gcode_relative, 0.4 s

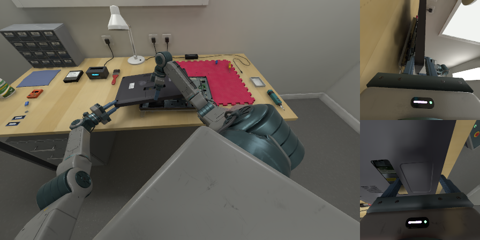R 624 -427 871, 18 30 -94, -77 64 6, 102. L 745 -215 844, 9 -100 -3, 11 -2 99, 28. Camera 106 -61 1375, 41 -47 -78, -76 -66 0

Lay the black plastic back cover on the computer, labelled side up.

T1 G91 G1 X-17.7 Y-15.3 Z-7.4 A0.8 B0.5 C-3.2 S92.8
T2 G91 G1 X-6.7 Y-22.3 Z-6.8 A0.7 B0.6 C0.7 S23.5
